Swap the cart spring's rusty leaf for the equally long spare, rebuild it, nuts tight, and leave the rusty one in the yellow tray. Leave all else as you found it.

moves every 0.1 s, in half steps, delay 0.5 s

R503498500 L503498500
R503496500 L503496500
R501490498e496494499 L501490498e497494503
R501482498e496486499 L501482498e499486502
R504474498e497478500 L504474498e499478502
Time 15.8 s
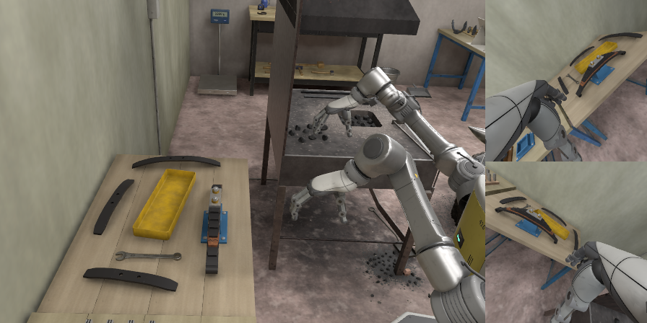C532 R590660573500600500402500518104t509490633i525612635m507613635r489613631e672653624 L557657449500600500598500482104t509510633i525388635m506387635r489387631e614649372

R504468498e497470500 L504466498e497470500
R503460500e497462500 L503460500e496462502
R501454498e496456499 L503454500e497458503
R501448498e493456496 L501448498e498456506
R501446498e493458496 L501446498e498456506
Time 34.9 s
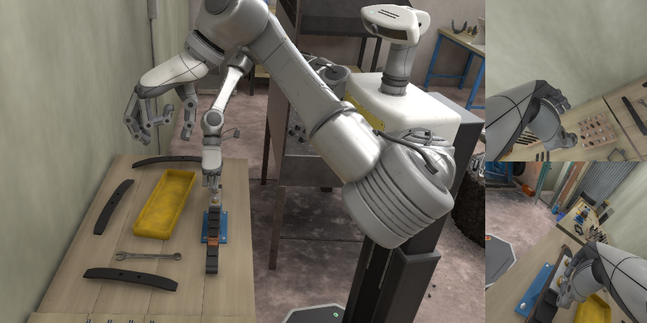C532 R486696528500600500501500400005t517535622i518566624m507547581r490544571e516596613 L471578400500600500598500520049t513482634i525417635m506417635r489456571e552570349

Rt501510496i502488494m500500496r500500497
Rt501511496i502489495m500500497r500500497
Rt501511496m500500497r500500497
Rt501511496m500500497r500500497
R503500500500490500500t501511496m500500497r500500497
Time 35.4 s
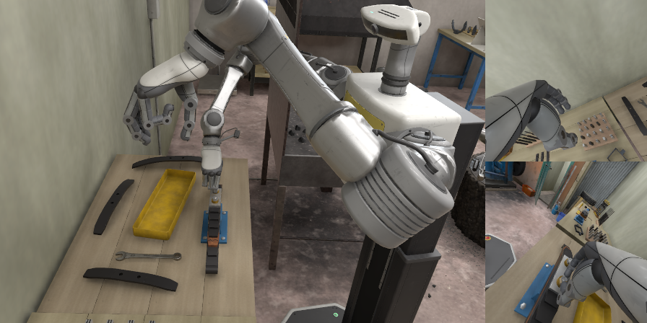C532 R486696527500600500501500400003t517537622i519564624m507547578r490544570e516596613 L471578400500600500598500520049t513482634i525417635m506417635r489456571e552570349

R503500500500450500500
R501500498500408500500t501511496m500500497r500501497 L503498500
R503500497500388500500e435528438
R503500497500384500500t501511496m500500497r499501498
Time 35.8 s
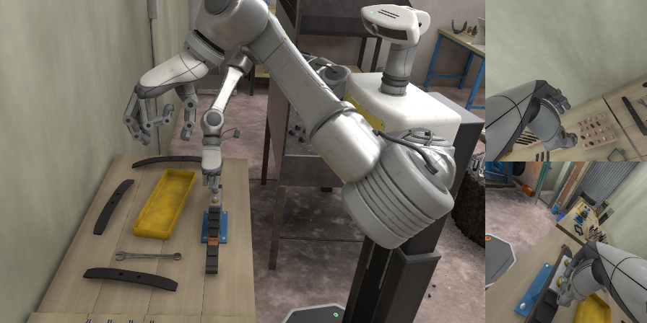C532 R486696527500600500501500400002t517537622i519563623m507547574r490544566e516596613 L471578400500600500598500520049t513482634i525417635m506417635r489456571e552570349

R504500498500382500500
R504500498502382501500t501511496m500501498r499501499e430506404
R503500500502382501500
R503500500502384501500
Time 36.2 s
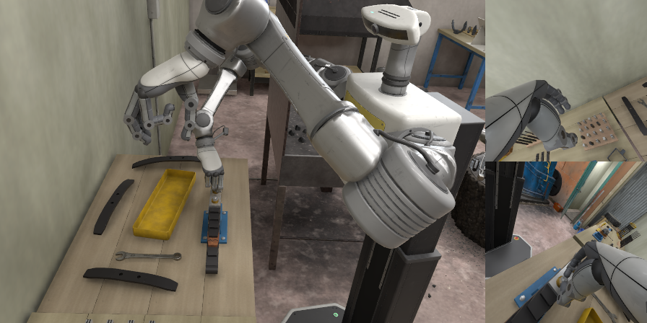C532 R486696527500600500545500411002t517537622i519564623m507547571r490544563e512600610 L471578400500600500598500520049t513482634i525417635m506417635r489456571e552570349

R503500500503384500500
R503500500503382500500e460484412
R503502500502382501500
R502500501502382501500
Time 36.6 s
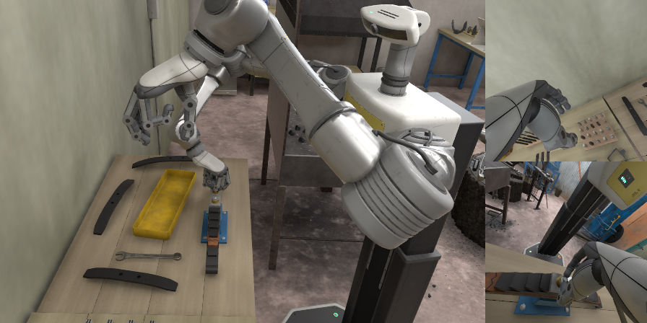C532 R486696527500600499597500476002t517537622i519564623m507548568r489545561e498602594 L471578400500600500598500520049t513482634i525417635m506417635r489456571e552570349

R502500501502384501500e482468439
R502502501502382501500
R502502501502382501500
R502500501502382501500
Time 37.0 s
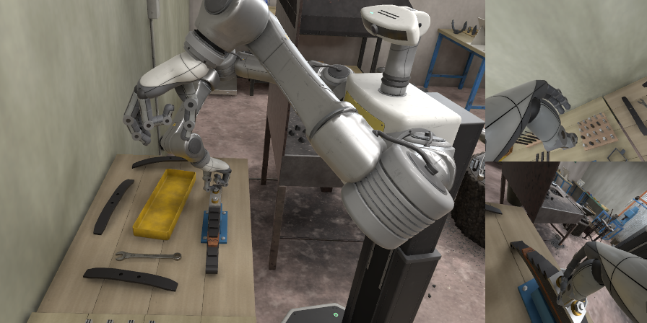C532 R487696527501600499581500559003t518537622i519564623m507548568r489546561e489600577 L471578399500600500598500520049t513482634i525417635m506417635r489456571e552570349

R499502502500382500500
R499502502500382500500e507458498
R499502502499384502500
R500500500500384500500
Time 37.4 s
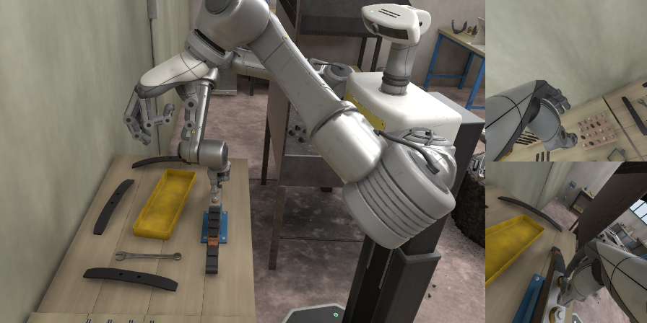C532 R487696527500600500507500600003t518537622i519564623m507548568r489546561e486593565 L471578399500600500598500520049t513482634i525417635m506417635r489456571e552569349

R501502498498382499500e532476579
R501502498498382499500e558504641
R501502498497382500500e584520669
R503502500497384500500e592518647
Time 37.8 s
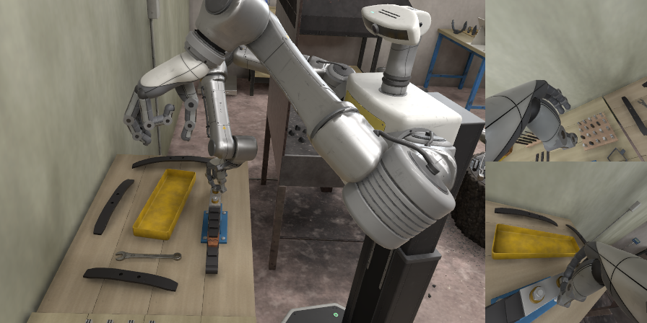C532 R487696528500600500429500570003t517537622i519564623m507548568r489546561e486585563 L471578399500600500598500520049t513482634i525417635m506417635r489456571e552570349

R503502500499384502500e578504605
R504502498498382499500e538480539
R504502495496382499500
R500500494494392500500t501508498i501491497r500501499
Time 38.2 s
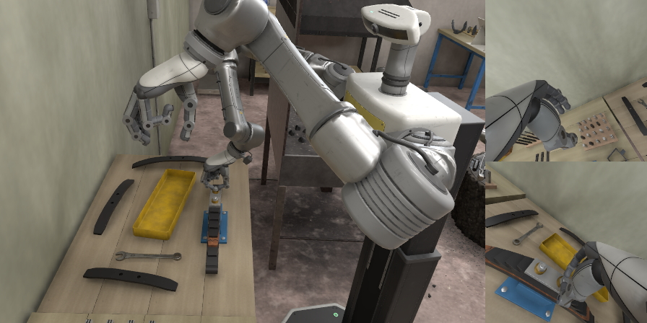C532 R486696528501600501400501491003t517537622i519564623m507548568r489546561e494579581 L471578400500600500598500520049t513482634i525417635m506417635r489456571e552569349

R501498498497430500500t500504499i500498499r500501500e452448403
Rt500501500i500501501r500499500
Rt500500499i500502500r500499501
R503500503i500502500
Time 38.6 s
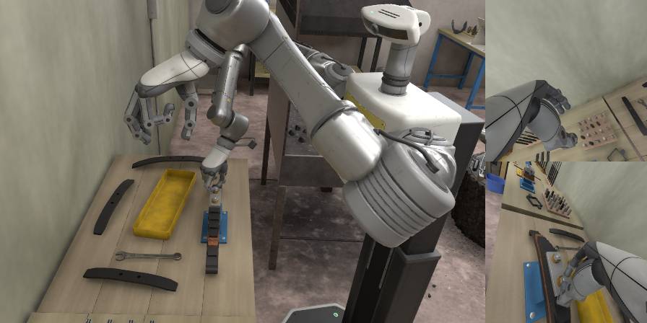C532 R486696528500600502442502418003t518537621i519564623m507548568r489546561e508579601 L471578400500600500598500520049t513482634i525417635m506417635r489456571e552570349

Rt500499500i500502500
Rt500497500i500503500
Rt500496500i500504500
hold
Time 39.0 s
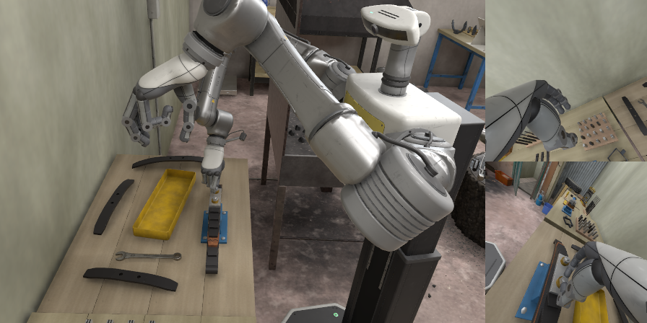C532 R486696527499600500481500402004t517536622i519564624m507548568r489546561e501568586 L470578399501600500598499520049t513482634i525417635m506417635r489456571e552570349

Rt500498501i499502500m500499505r500499504
Rm500499506r501499506
Rt500499501m500501508
Rm500500507r500499506
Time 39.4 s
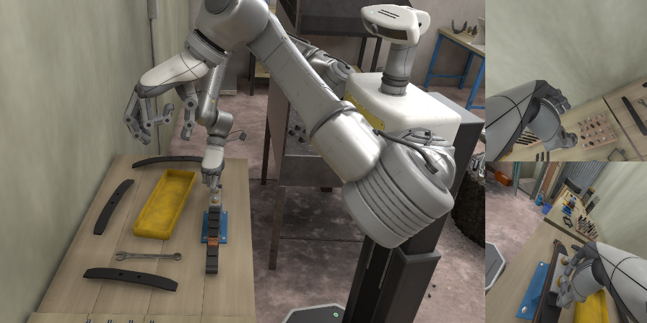C532 R486696528500600500480500402007t517534621i519568624m507548568r489546561e501568586 L471578400500600500598500520049t513482634i525417635m506417635r489456571e552570349

Rm500500506
hold
R503498500500506500500r500500502
R503500500500536500500
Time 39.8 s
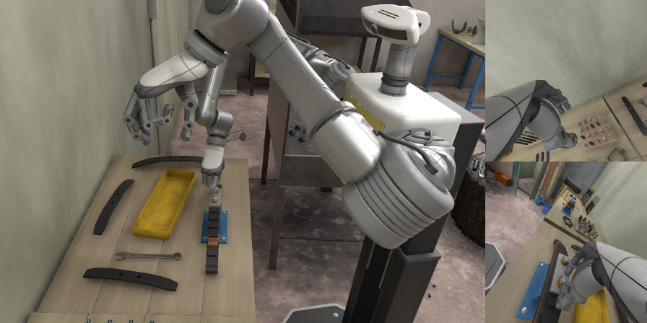C532 R486696528500600500480500402011t517532622i518570623m507547573r489544566e501568586 L471578400500600500598500520049t513482634i525417635m506417635r489456571e552570349

R506502500500568500500m500500501
R507500504500586500500e568608626
R506496508500594500500e554606593
R502494507500598503500e521588543
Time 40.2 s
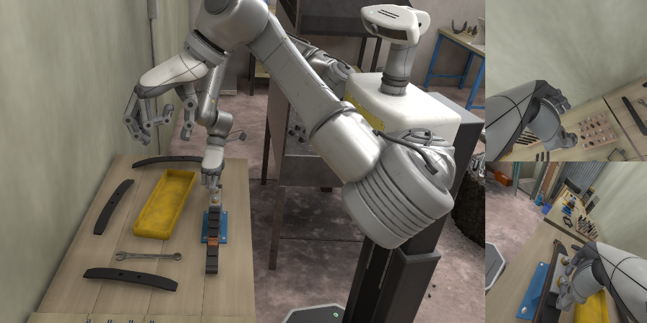C532 R486696528500600500480500402011t517532622i518571623m507547579r489544570e501568586 L471578399500600500598500520049t513482634i525417635m506417635r489456571e552570349

R500496500500606503500
R500498494500614503500
R502498494500620503500e427574428
R505500497500622503500e421566405
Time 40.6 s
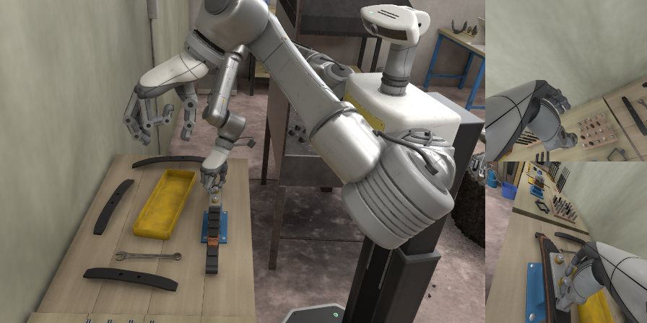C532 R486697528501600501435502424012t516531622i518571623m507547580r489544572e510581604 L471578400500600500598500520049t513482634i525417635m506417635r489456571e552570349

R505500497503622503500
R505498497504622501500e443562407
R505498497503622500500e447518406
R505500497503620500500e450474408
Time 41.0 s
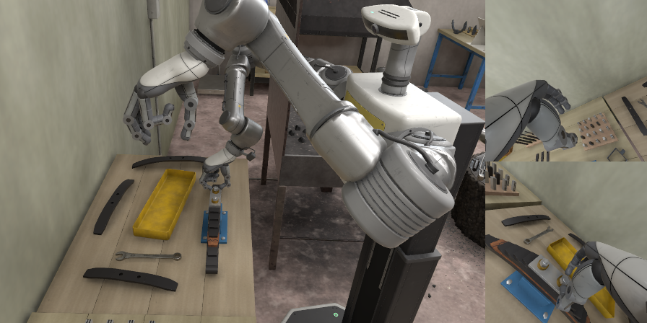C532 R486696528502600499400502494012t517531622i518571623m507547580r489544572e509598607 L471578400501600500598499520049t513482634i525417635m506417635r489456571e552570349

R501498496503622500500e462462425
R500496497501622498500e485494463
R498496499501622498500
R500500500500620497500
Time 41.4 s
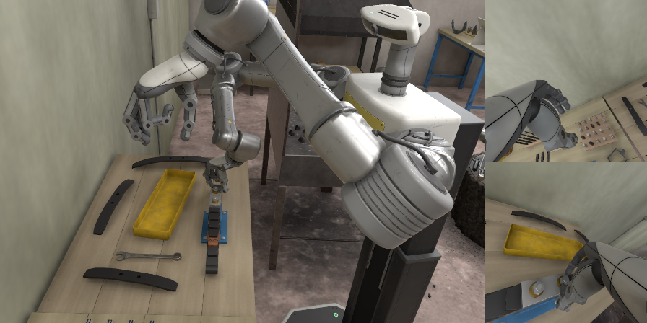C532 R487696528500600499433501575012t517531622i518571623m507547580r489544572e495611589 L471578400500600500598500520049t513482634i525417635m506417635r489456571e552570349

R500500500498622499500e515530529
R500500500500622500500
R500498500500622500500
R500500500497622500500
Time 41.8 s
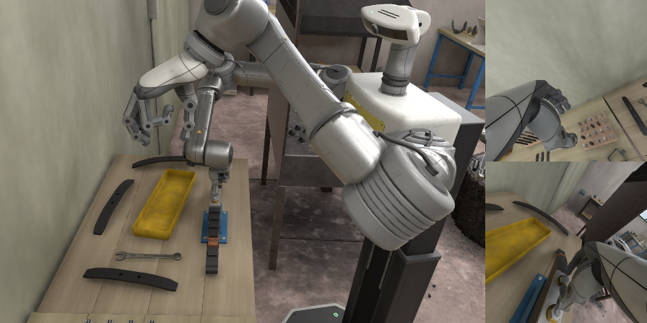C532 R487696527499600500517500599012t517531622i518571623m507547580r489544572e488608575 L471578399500600500598500520049t513482634i525417635m506417635r489456571e552569349

R499500502497622500500e550528576
R499498504499620502500
R499498504499622502500
R500498503497622500500
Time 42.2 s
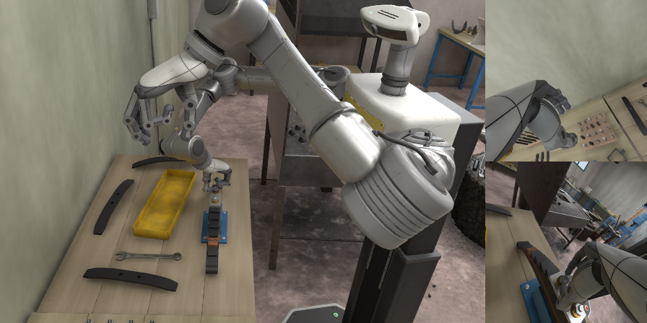C532 R487696527500600501587500549012t517531622i518571623m507547580r489544572e492614581 L471578400500600500598500520049t513482634i525417635m506417635r489456571e552570349

R500500503497622500500
R500498503499622502500i500499500
R502498501497620503500t501504500i500496500
R502498501497616503500i500495500e548444542
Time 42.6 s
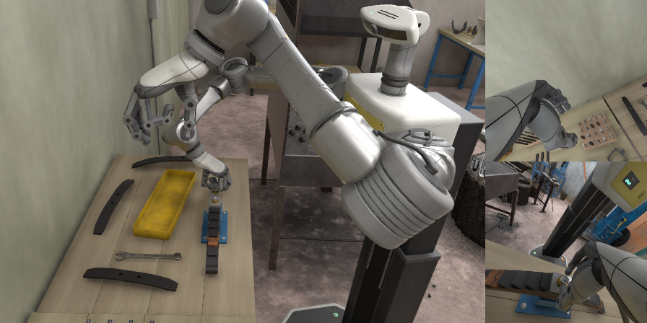C532 R486696527500600501593501462012t517531622i518571623m507547580r489544572e502618597 L471578400500600500598500520049t513482634i525417635m506417635r489456571e552570349

R503496500496582502500t501504500i500495500
R501494498496536502500t501504500i500501500e505472504
Rt501504501i500501500
Rt501504500
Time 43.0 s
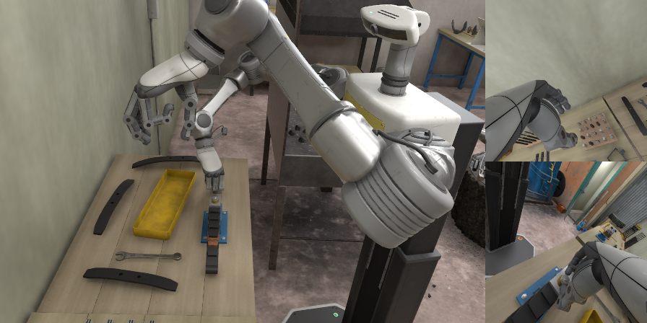C532 R486696528500600502528502404011t517531622i518570623m507547580r489544572e517615614 L471578400500600500598500520049t513482634i525417635m506417635r489456571e552570349

R504500498500472500500t500502499i500495499m500500499r500500499
R503498497500432500500t500506497i501491497m500500497r500500497
R501500496500406500500t500510496i502487495m500500496
R501500496500392500500t501510496r500500497
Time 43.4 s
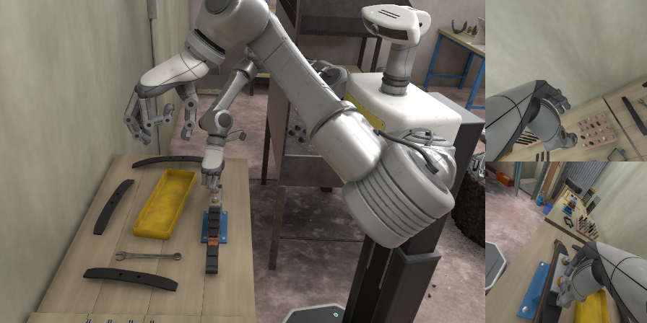C532 R486696528500600500481500402005t517536622i518568624m507547580r489544572e523606619 L471577400500600500598500520049t513482634i525417635m506417635r489456571e552570349

R503498497500384500500t501511496m500500497r500500497
R504498495500380500500t501511496i502489495m500500497r500500497e419522419
R504498495502380501500t501511496m500500497r500500497
R505498497503380500500t501511497m500500497r500501497
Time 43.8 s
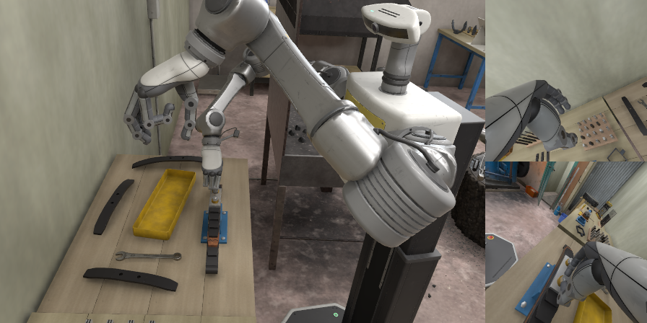C532 R486696528500600500513500401003t518538622i518566624m507547578r489544570e522609618 L471578400500600500598500520049t513482634i525417635m506417635r489456571e552569349

R504498498504378501500t501511496m500500497r500501497
R504498498504378501500t501511496m500500497r500501497
R506500500503380503500t501512496m500500497r500501497
R506498500502378501500e458476426
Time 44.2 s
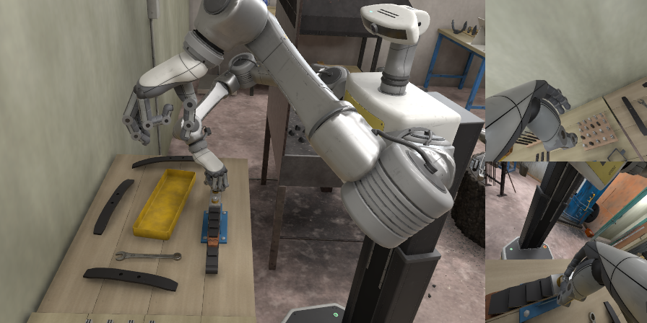C532 R486696527500600499584499445003t518537622i518565623m507547574r489544566e509616606 L470578400501600500598500520049t513482634i525417635m506417635r489456571e552569349

R504498501504378501500t501511497m500501498r500501498
R504500501503380503500t501512496m500501498r500501499
R503500503502380501500t501511496
R503498503502378501500
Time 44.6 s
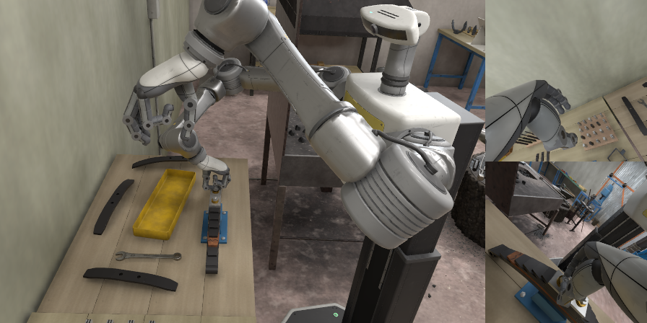C532 R486696527500600499595500531003t518537622i519565623m507547571r489545562e496617589 L471578400500600500598500520049t513482634i525417635m506417635r489456571e552569349

R503500503500378503500
R500500503500378503500e500452500
R500498503500380503500
R500498503500378503500
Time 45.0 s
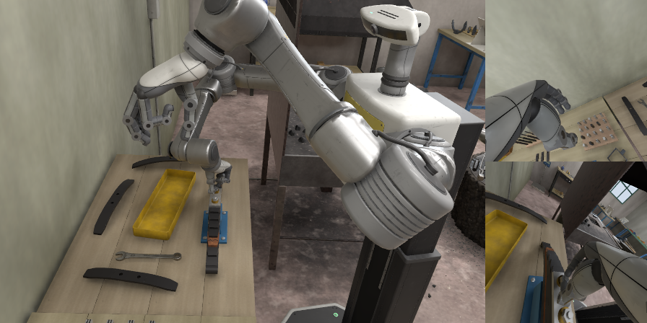C532 R487696527501600499535501594003t518538622i519565623m507548568r489546560e489611577 L471578399501600500598499520049t513482634i525417635m506417635r489456571e552570349

R499500502500378500500e527442551
R499500502500380500500e543450572
R499498502499380502500
R500500500499380502500e568456589
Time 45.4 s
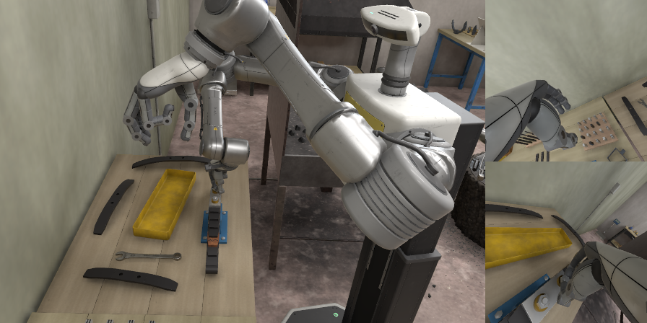C532 R487696528501600500449500586003t518538621i518565623m507548568r489546560e488602575 L471578399500600500598499520049t513482634i525417635m506417635r489456571e552570349

R500500500498380499500e580474597
R502500501500384497500e570486577
R503500500498386499500e528464519
R501500496494394500500
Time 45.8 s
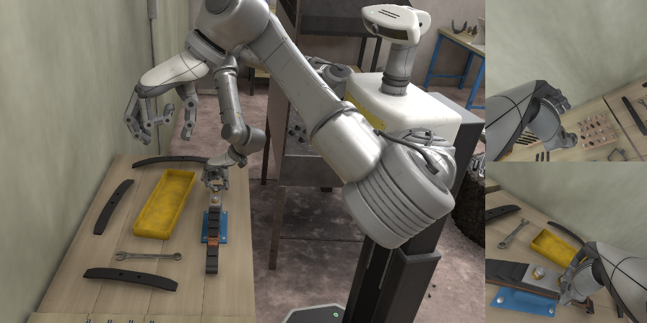C532 R487696528500600500401500513003t518537621i519565623m507548568r489546560e494591586 L471578400500600500598500520049t513482634i525417635m506417635r489456571e552569349

R498498493494402500500t501510497
R498496496498430499500t501505499i501495499
R500498500501470498500t500501500i500501501
R502498501501494498500t500501499i500502500
